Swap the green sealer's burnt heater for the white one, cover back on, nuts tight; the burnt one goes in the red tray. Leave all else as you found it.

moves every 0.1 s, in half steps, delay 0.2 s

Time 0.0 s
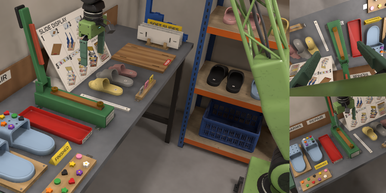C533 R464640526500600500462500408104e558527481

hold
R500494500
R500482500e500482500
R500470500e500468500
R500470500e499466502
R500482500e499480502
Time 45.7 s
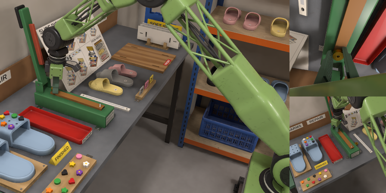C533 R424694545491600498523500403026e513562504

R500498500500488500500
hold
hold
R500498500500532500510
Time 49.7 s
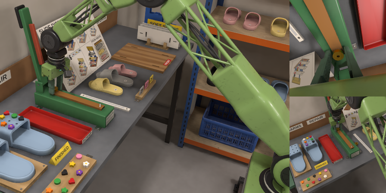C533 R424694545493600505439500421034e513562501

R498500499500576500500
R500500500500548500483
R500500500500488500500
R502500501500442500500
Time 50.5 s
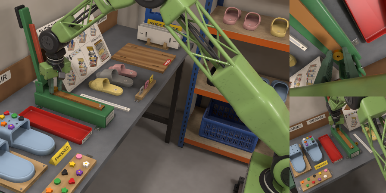C533 R424694545493600505439500421026e513562501

R502500501500426500500
R502500501500426500500
R502500501502428501500
R500500500502426501500
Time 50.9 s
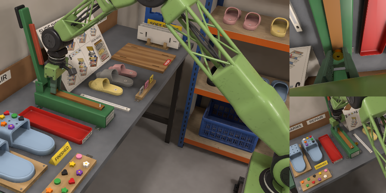C533 R424694545491600501482499402026e513562503

R500500500501424498500
R502500501501434498500
R500500500500462500500
R500500500
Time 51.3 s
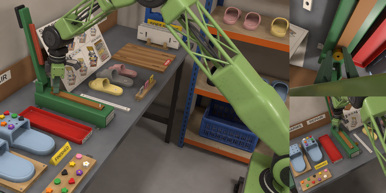C533 R424694545492600497536500407026e513563505

hold
hold
R500500500500532500510
R501500498500562500508
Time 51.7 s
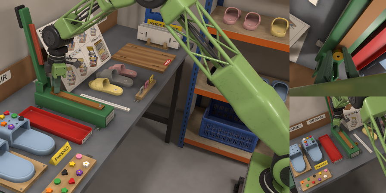C533 R424694545492600496546500411026e513563505

R501500498500574500500
R500498497500576500500
R498498499500574500500
R498500499500574500500
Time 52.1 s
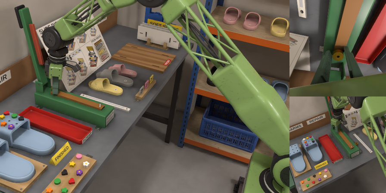C533 R424694545491600499504500400034e513562504

R500500500500574500500
R500500497500572500500
R500500500500572500500
R500500500500574500500
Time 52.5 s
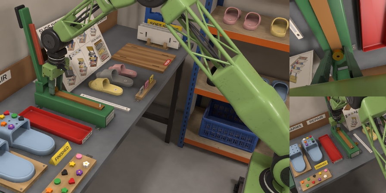C533 R424693545492600504451500413034e513562502

R500500500500576500500
R498500499500572500483
R498502499500524500500
R500500500500466500500
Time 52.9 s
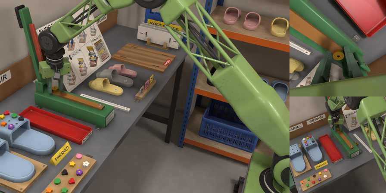C533 R424693544495600508413500451034e512562500

R502498501500432500500
R502498501500424500500
R502498501500424500500
R502498501500426500500
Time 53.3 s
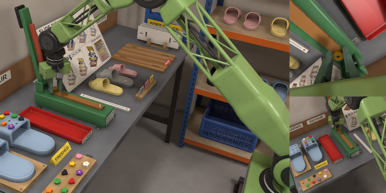C533 R424694545494600506427500431026e512562501

R502498501500426500500
R502498501500428500500
R502498501500428500500
R500498500502426501500
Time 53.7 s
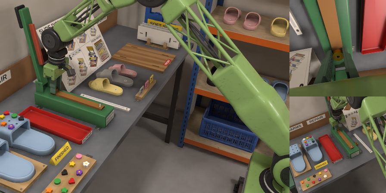C533 R424694545491600501481500402026e513562503

R500498500502424501500
R499498502500424500500
R500498500501444498500
R500498500503474500510
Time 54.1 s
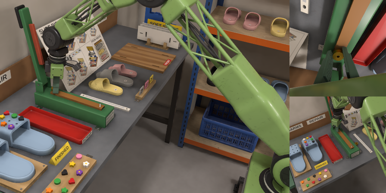C533 R424694545491600497529500404026e513563504

R500498500502514501508
R500498500500550500500
R500500500500570500500
R500502497500574500500
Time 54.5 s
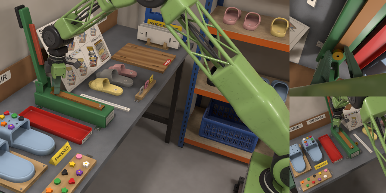C533 R424693545491600497536500407034e513563505

R501500498500574500500
R501500498500574500500
R501500498500574500500
R498500499500574500500
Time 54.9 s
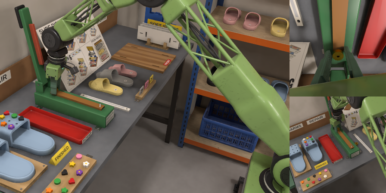C533 R424694545491600502483500402034e513562503

R497500500500574500500
R498500499500574500500
R500500500500574500500
R500500500500574500500
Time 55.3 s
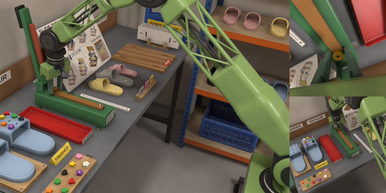C533 R424693545493600506434500425034e512562501

R498500499500546500483
R500500500500488500500
R502500501500444500500
R502498501500426500500
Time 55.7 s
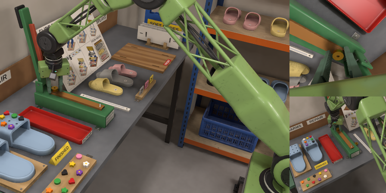C533 R424694544496600508410500456030e511563500

R502498501500424500500
R502498501500426500500
R502498501500426500500
R502498501500426500500
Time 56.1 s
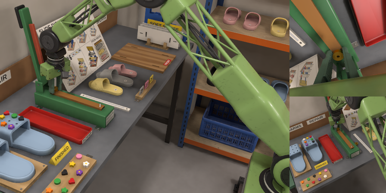C533 R424694545493600505444500417026e512562501

R502498501500426500500
R502498501500426500500
R500498500500426500500
R500498500500426500500
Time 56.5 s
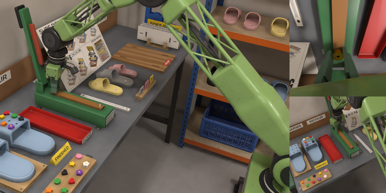C533 R424694545491600500496500400026e513562503

R500498500500434500500
R500498500500462500500
hold
R500498500500498500500
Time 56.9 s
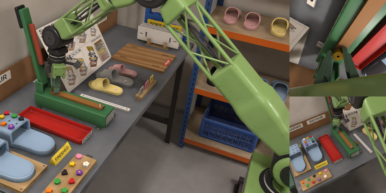C533 R424694545492600496544500410026e513563505

hold
hold
R500498500500532500510
R501498498500562500508
R501498498500574500500
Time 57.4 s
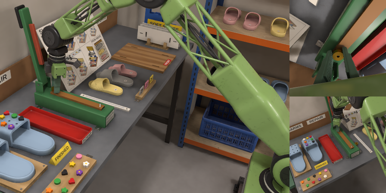C533 R424694545492600496544500410026e513563505

R501500498500574500500
R498500499500574500500
R498500499500574500500
R500500497500574500500
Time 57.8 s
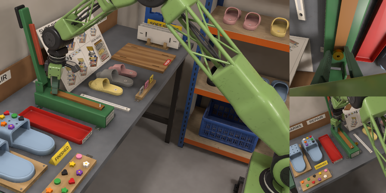C533 R424693545491600500498500400034e513562503

R501500498500574500500
R500500500500574500500
R499500502500574500500
R498500499500574500500
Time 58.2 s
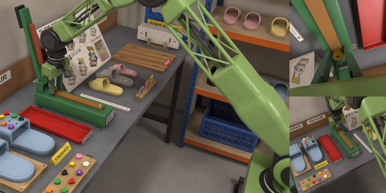C533 R424693544492600505446500416034e513562501

R498500499500570500483
R498500499500526500500
R500500500500466500500
R502500501500432500500
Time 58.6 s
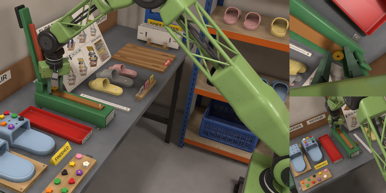C533 R424693544496600508410500456034e511562500

R502498501500424500500
R502498501500426500500
R502498501500426500500
R502498501500426500500
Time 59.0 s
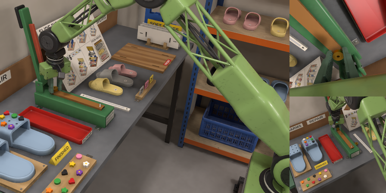C533 R424694545493600505438500422026e513562501

R500498500500428500500
R500498500500428500500
R499498502502426501500
R499498502502424501500
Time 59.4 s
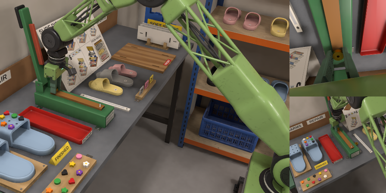C533 R424694545491600501481500402026e513562503

R499498502500424500500
R500498500500444500500
R500498500502474501510
R500498500502514501508
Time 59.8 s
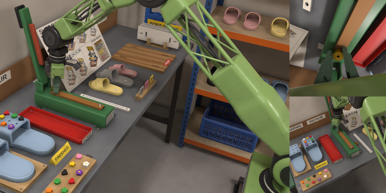C533 R424694545492600496535500406026e513563505

R500500500500550500500
R500502500500570500500
R501500498500574500500
R500498497500574500500
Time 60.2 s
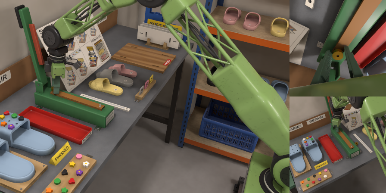C533 R424693545491600498524500403034e513562504

R500500497500574500500
R501502498500574500500
R500500500500574500500
R499500502500572500500
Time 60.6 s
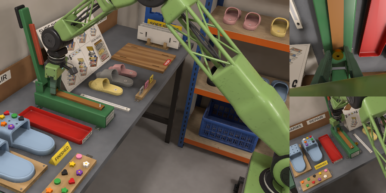C533 R424693545491600502476500403034e513562502

R498500499500572500500
R498498499500574500500
R498500499500576500500
R500502500500548500483
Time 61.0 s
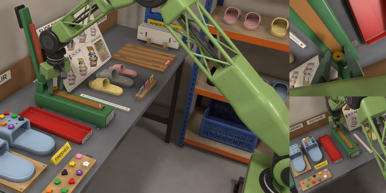C533 R424693544494600507424500435034e512562500

R500500500500488500500
R502500501500442500500
R502498501500426500500
R502498501500424500500
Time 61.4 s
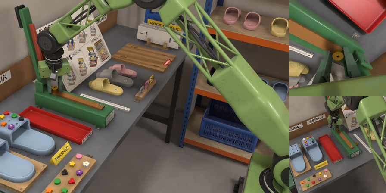C533 R424693544495600508416500446027e512562500

R502498501500426500500
R502498501500426500500
R502498501500426500500
R502498501500428500500
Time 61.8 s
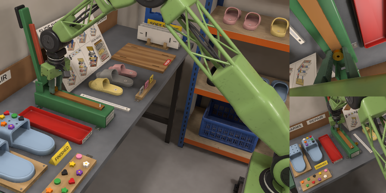C533 R424694545492600504450500413026e513562502

R500498500500428500500
R500498500500426500500
R500498500500424500500
R499498502500432500500
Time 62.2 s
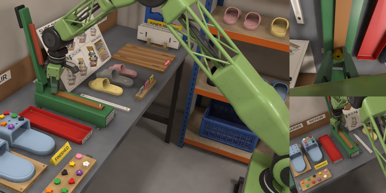C533 R424693545491600500502500400026e513562504

R500498500500462500500
R500498500502488501500
hold
hold
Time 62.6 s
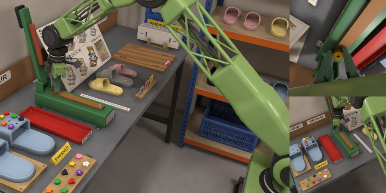C533 R424693545492600496545500411026e513563505

R500498500500532500510
R501498498500564500508
R501500498500576500500
R501500498500574500500
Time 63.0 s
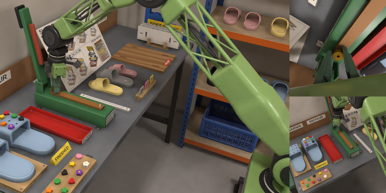C533 R424693545492600497538500408030e513563505

R498500499500574500500
R498500499500574500500
R498502499500572500500
R501500498500572500500
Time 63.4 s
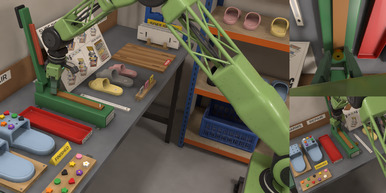C533 R424693545491600501484500401034e513562503

R501498498500574500500
R500500500500574500500
R497500500500574500500
R498500499500572500483
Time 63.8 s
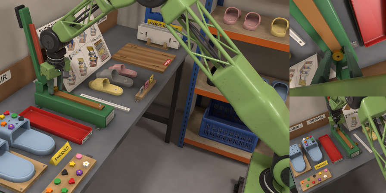C533 R424693544493600506435500424034e513562501

R500500500500526500500
R500500500500466500500
R502500501500432500500
R502500501500424500500
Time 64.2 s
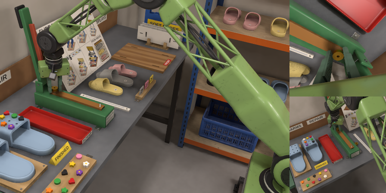C533 R424693544496600508410500457027e511562500

R500500503500424500500
R499500502500426500500
R499500502500426500500
R499500502500426500500
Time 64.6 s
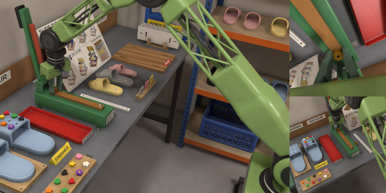C533 R424693545492600504449500414026e513562502

R499500502500426500500
R499500502502426501500
R499500502502424501500
R499500502500424500500
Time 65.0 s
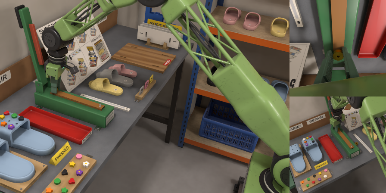C533 R424693545491600500501500400026e513562504

R499500502500444500500
R500500500502474501510
R498500499500514500508
R498500499500550500500
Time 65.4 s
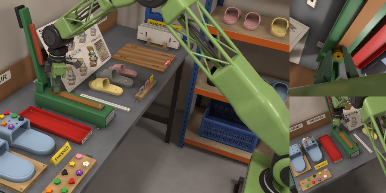C533 R424693545492600496543500410026e513563505

R500500500500570500500
R501498498500576500500
R501500498500574500500
R500502497500572500500
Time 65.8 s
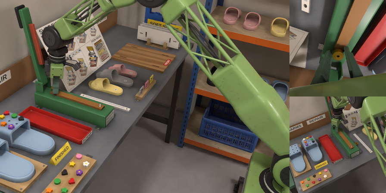C533 R424693545491600499510500400034e513562503

R500500497500572500500
R498500499500574500500
R500500500500574500500
R500500500500574500500
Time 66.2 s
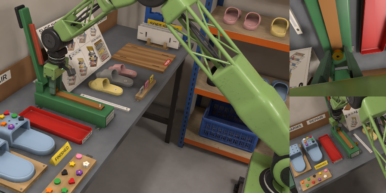C533 R424693544492600503463500407034e513562502

R500500500500574500500
R498500499500576500500
R498500499500548500483
R500500500500488500500
